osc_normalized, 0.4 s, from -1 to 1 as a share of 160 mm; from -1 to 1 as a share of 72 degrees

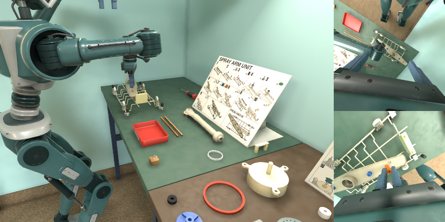R 416 -79 129, 1 0 -100, -63 -78 -1, 14. L 351 -26 493, 0 2 -100, -1 100 2, 110. Base. Camera -128 -1009 466, 58 70 -42, 77 -64 0

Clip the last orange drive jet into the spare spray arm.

[0.008, 0.039, -0.057, 0.000, 0.000, 0.000, 1.00, 0.000, 0.000, 0.000, 0.000, 0.000, 0.000, -1.00, 0.000, 0.000, 0.000]
